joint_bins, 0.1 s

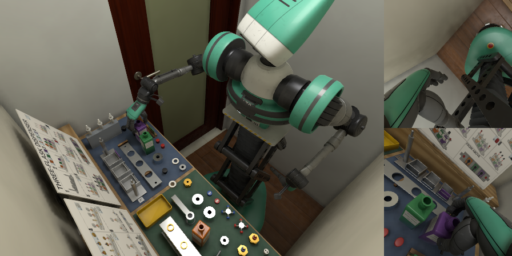R joints -29 44 28 125 46 -67 9, 366 -405 967, 0 0 -100, 100 -2 0, 45, tips 15 15 124, 23 75 125, 6 75 125, -10 40 62, -21 40 56. L joints -57 16 9 135 -149 103 -89, 26 209 834, -37 -74 -56, 25 -66 71, 96, tips 15 12 123, 21 -106 124, 4 -106 125, -13 -107 122, -28 -104 102. Torso joints 368. Base. Camera 716 332 1846, -45 -47 -76, -72 70 0

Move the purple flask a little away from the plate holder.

133 130 123 124 127 129 129 80 128 128 128 128 128 128 128 128 128 128 128 127 128 128 128 128 128 128 128 128 128 128 255 128 128 128 128 128 128 128 128 128 128 128 128 128 128 128 128 128 128 128
